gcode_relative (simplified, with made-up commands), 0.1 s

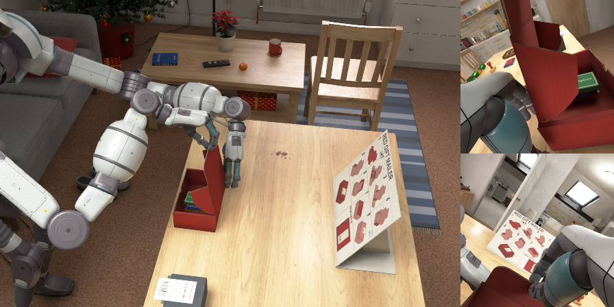R 792 25 1054, 43 0 -90, 90 0 43, 0, tips 21 49 152, 28 66 154, 5 67 153. L 848 112 832, -11 -20 -97, -28 94 -16, 68, tips 22 -14 153, 30 -102 155, 5 -102 155. Base. Camera 1028 -1320 2161, -9 76 -64, 99 13 2

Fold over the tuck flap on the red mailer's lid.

T1 G91 G1 X-9.5 Y0.1 Z-6.1 A-0.1 B-3.1 C0.0 S0.0
T2 G91 G1 X0.0 Y0.0 Z0.0 A0.0 B0.0 C0.0 S68.4
